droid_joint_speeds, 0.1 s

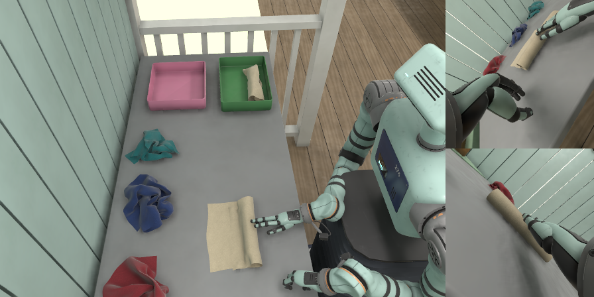R joints 7 8 -55 113 -28 -81 83, 383 1 -9, 48 1 -87, 87 4 48, 25, tips 47 87 62, 22 120 81, 3 129 86. L joints -9 2 -3 144 44 -104 22, 338 201 37, 8 -2 -100, -96 26 -9, 27, tips 13 -20 104, 18 -59 106, 3 -60 105. Torso joints 237. Base. Camera 542 549 1067, 0 -65 -76, -100 2 -2

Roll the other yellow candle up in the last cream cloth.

[0.04, -0.01, 0.03, -0.07, 0.01, 0.04, 0.00, 0.70, 0.000, 0.000, 0.000, 0.000, 0.000, 0.000, 0.000, 0.000, 0.000, 0.00, 0.00, 0.00, 0.00, 0.00, 0.00, 0.00, 0.66, 0.000, 0.000, 0.000, 0.000, 0.000, 0.000, 0.000, 0.000, 0.000, 0.000, 0.000, 0.000, 0.00]
